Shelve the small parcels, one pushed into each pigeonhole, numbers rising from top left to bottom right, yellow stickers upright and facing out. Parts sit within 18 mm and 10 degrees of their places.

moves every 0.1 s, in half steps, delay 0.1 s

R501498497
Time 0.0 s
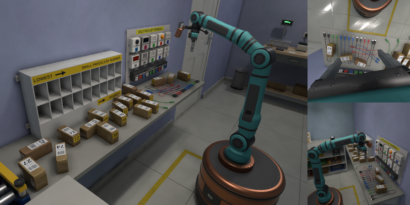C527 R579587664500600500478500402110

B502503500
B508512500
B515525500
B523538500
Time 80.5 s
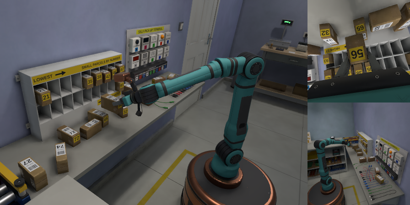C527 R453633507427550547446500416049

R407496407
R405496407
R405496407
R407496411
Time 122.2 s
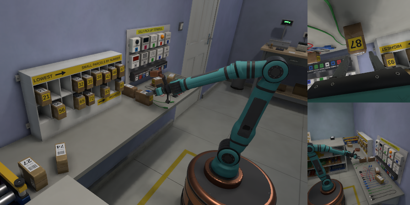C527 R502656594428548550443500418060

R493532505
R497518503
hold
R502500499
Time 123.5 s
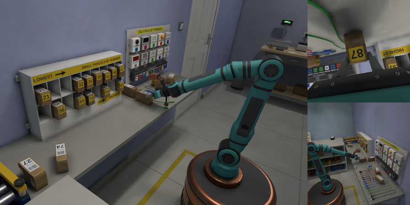C527 R500658595428549550443500418051

R487442432
R481440408
R475440393
R472444390500498500500
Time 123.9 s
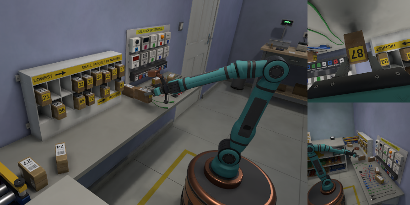C527 R498648583429549551442500418051

R461450391500496500500
R452450394
R435454406501496502500
R421454420499496503500
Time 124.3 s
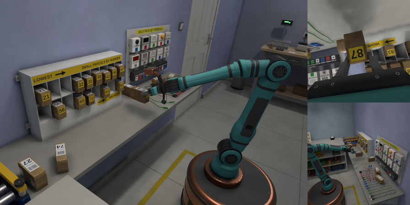C527 R491640564428549550443500418051

R412458444
R409462464
R420472485500498500500
R437482500
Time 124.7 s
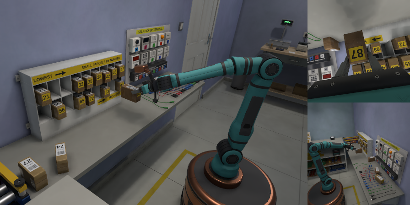C527 R475633554427549548444500417051

R466490506
R487494505
R499496503501500502500
hold
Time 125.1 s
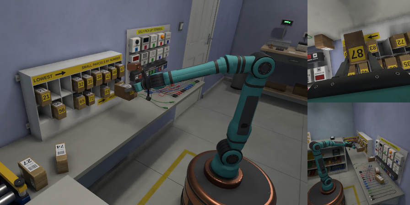C527 R469632554427549548445500417051

hold
R483498511
R462496524
R439498541
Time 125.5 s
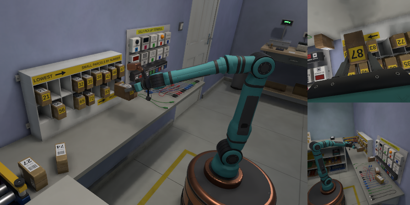C527 R467632555427549548445500417051

R429496549
R426496552
R428496550
R434496545
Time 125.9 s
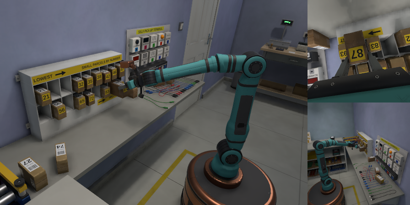C527 R454632564427549548445500417051

R441498540
R453500533
R463502526
R475506519
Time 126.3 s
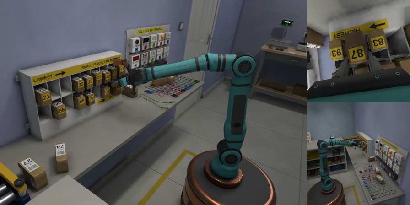C527 R444632570427549548445500417051

R486504512
R493504505
hold
R500498500
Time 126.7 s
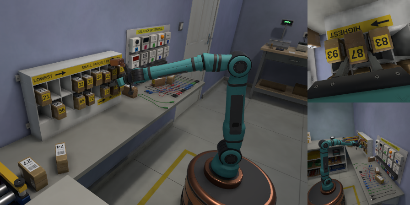C527 R441634573427549548445500417051

hold
hold
R502498499500500500510
R502498499500500500505
hold
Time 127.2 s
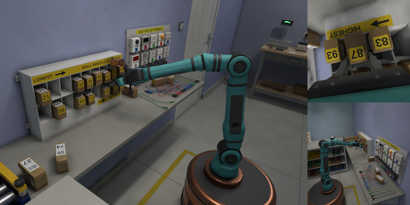C527 R441634573427549548445500417061

hold
R509498496
R521498487
R541496474
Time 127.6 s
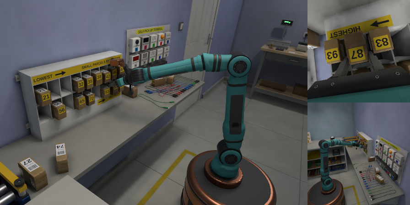C527 R442634572427549548445500417056

R560496462
R576496464499502498500
R585502475496504495500
R590506504494510490500
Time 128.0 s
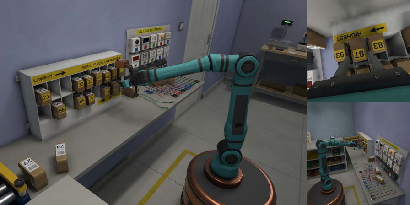C527 R454634566428549549444500417056

R597512535489516483500
R599514567484522478514
R597516587479526476500
R592516601477528475500
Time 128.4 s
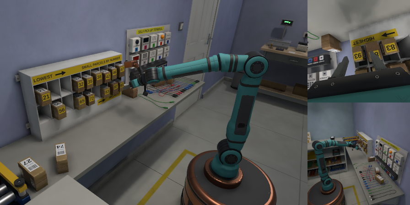C527 R470636575440561551435500424070

R588516607477530475500
R583514611475530476500
R579512612475530476500
R577510613474530478500
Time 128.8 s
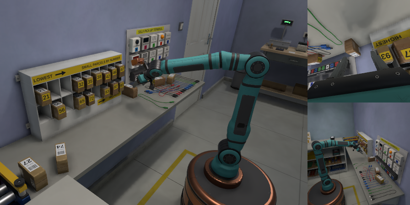C527 R485639594458576550423499436070

R575510614474532478500
R574508615473532481500
R572508615473532483500
R572506615472532484500
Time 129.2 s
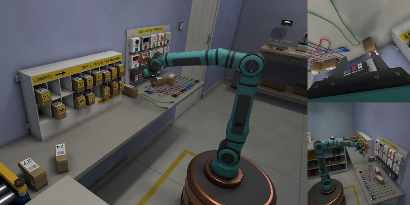C527 R498642614477588541412499452070

R570504616472532486500
R567506615470532486500
R567506615471532488500
R567504613469532489500
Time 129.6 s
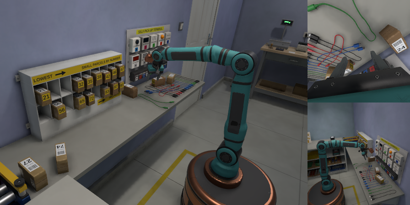C527 R509643634490596528405499470070

R565504614468532492500
R562504613469530493500
R562506613470530495500
R561506611470528495500
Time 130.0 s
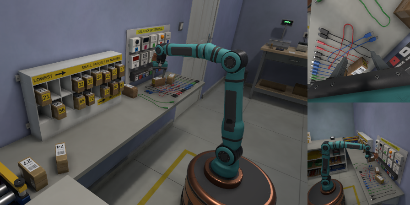C527 R520644654498600509401499488070

R561506609471528497500
R561508609469526498500
R560508607470526500500
R559510610470524502500
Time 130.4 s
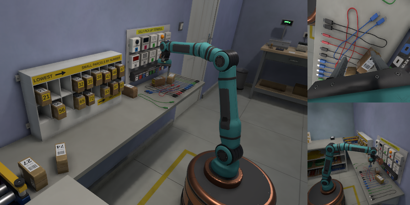C527 R531646674499600490400500505070

R556512609471522503500
R556514609473520503500
R556516609473518503500
R556518609474518504500
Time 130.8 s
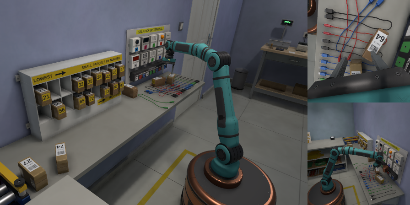C527 R540649693495596473402500518070

R554520610472516505500
R553520606474514506500
R550518600476512506500
R545514587481512506500
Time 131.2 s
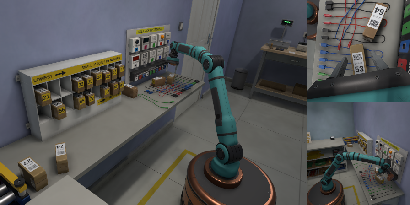C527 R550653713488590459404500527070

R537512569484510504500
R524508546489506505500
R511502521
R505498507
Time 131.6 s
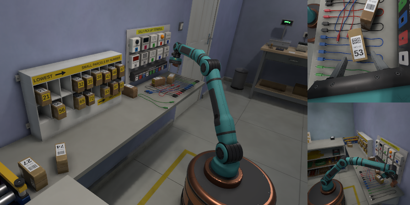C527 R554655723484587452405500531070

hold
hold
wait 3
R500496496
hold
